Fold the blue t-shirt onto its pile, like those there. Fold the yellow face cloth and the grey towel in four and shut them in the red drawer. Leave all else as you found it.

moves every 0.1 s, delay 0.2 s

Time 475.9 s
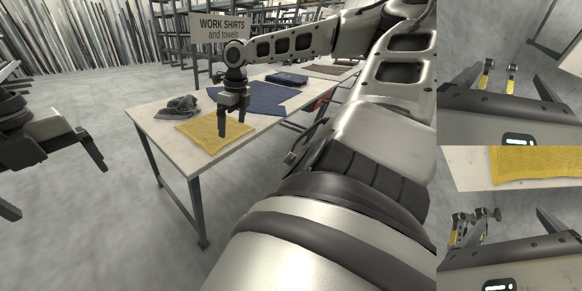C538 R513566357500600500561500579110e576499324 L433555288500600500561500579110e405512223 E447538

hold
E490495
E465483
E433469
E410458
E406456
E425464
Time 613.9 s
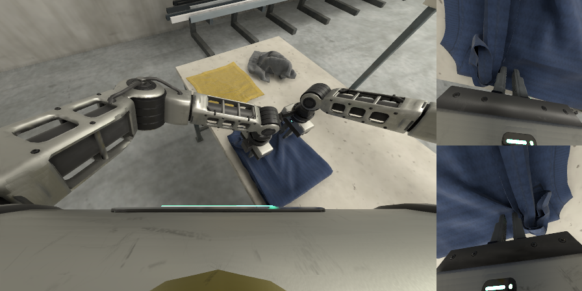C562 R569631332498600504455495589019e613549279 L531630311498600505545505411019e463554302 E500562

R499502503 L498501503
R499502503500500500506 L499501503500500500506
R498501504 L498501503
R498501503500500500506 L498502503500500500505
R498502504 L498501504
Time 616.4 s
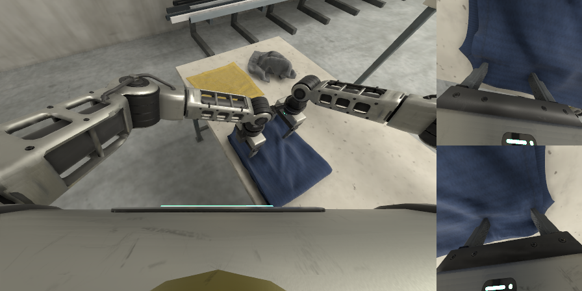C562 R565631340498600504454496589087e607550285 L527630318498600504546504411087e460554303 E500562

R498501503500501500505 L498501503500500500506
R498501504 L498501504500500500500
R499502504500500500506 L498502504501500501505
R499502504 L498501504501500501500
R499502503501500500505 L498501504501500500506
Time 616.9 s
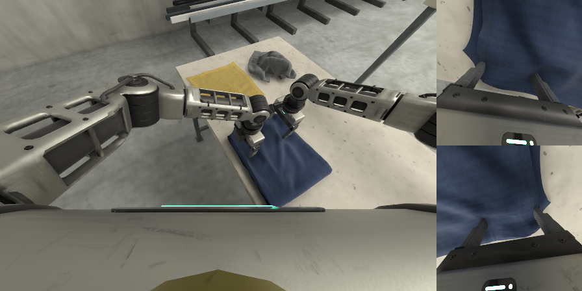C562 R564631342498600504455496589105e606551286 L526630320498600504546505411104e460554303 E500562

R498502504 L498502504
L499502503
L499501502
R500502502501500501500
hold
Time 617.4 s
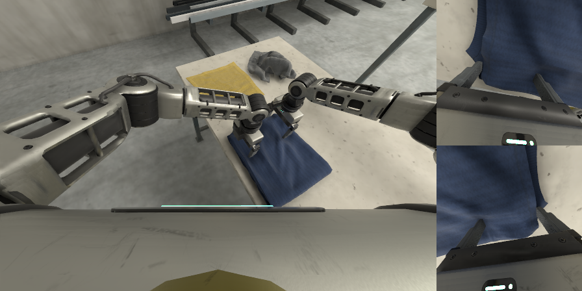C562 R564631343499600504455496589110e605551287 L525630321498600504546505411110e460554303 E500562

hold
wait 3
R501495499 L500495501500500501500
R501488497 L500489502
R502486497 L500487502
R501488498500500500490 L499489502499500500491
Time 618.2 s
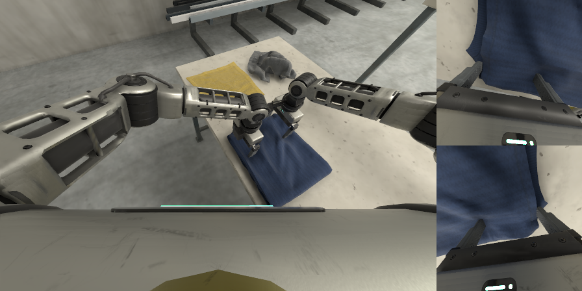C562 R564629343498600504455496589110e606550286 L525629321498600504546505411110e459553303 E500562

R500491500498500500491 L499491503498500499500
R498493503497500499492 L498493505497500499491
R497494505497500498500 L497495507497500499500
R496495508497500498491 L496495509497500498491
R494496510497500499500 L495496511497500498500
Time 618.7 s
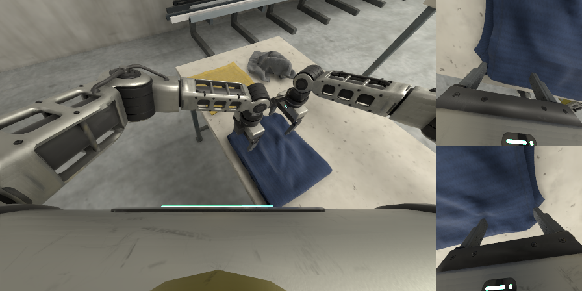C562 R564624343499600502455498589092e606548287 L525624323499600501546501411092e458551304 E500562

R493496513497500499492 L494496513497500499492
R491496516497500499500 L493497515497500499500
R490497517497500498491 L492498517497500498491
R489499520497500498500 L490499519497500498500
R489499520498500498500 L490499519
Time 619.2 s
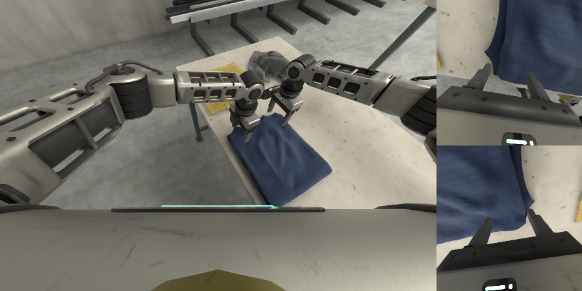C562 R560622349501600496455504589065e597548294 L521622330501600495546495411065e456550305 E500562

R493499513 L494499512499500499500
hold
R501500500500500500500 L500500500
hold
hold
